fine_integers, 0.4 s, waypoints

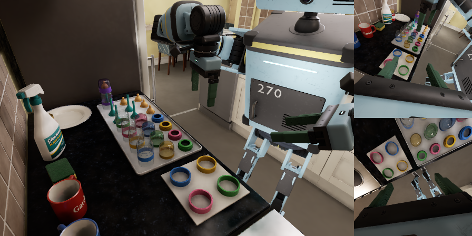R 411 -141 252, -1 0 -100, -45 -89 0, 109. L 440 117 262, 1 -87 -49, -100 -2 2, 74. Base. Camera 881 214 516, -61 -60 -52, -71 71 1
41119,-14106,25213,-30544,7292,189,10881,44038,11735,26237,15986,-15465,9171,7400,0,0,0

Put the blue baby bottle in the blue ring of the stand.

51563,-19827,16680,-28460,13224,155,7200,52323,7521,24013,17601,-15833,8786,7400,-1,1,0
